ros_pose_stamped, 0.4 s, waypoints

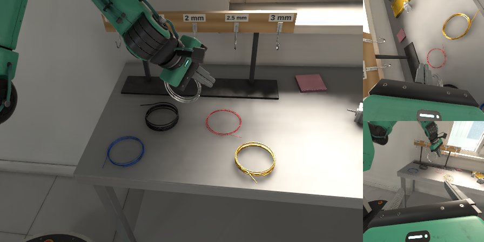R 531 -22 945, -30 94 -16, 89 34 31, 110. L 511 494 964, 49 41 -77, -35 -71 -60, 1. Camera 656 -82 1427, -26 66 -71, 95 29 -8
right_pose: {position: {x: 0.5307, y: -0.0220, z: 0.9452}, orientation: {x: -0.344, y: -0.681, z: -0.459, w: 0.456}}
right_gripper: {position: 0.1100}
left_pose: {position: {x: 0.5110, y: 0.4945, z: 0.9637}, orientation: {x: -0.905, y: 0.255, z: -0.193, w: 0.279}}
left_gripper: {position: 0.0009}

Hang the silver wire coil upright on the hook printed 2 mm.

right_pose: {position: {x: 0.5307, y: -0.0221, z: 0.9449}, orientation: {x: -0.343, y: -0.681, z: -0.459, w: 0.456}}
left_pose: {position: {x: 0.5158, y: 0.5917, z: 0.9765}, orientation: {x: -0.871, y: 0.248, z: -0.127, w: 0.405}}
left_gripper: {position: 0.0028}
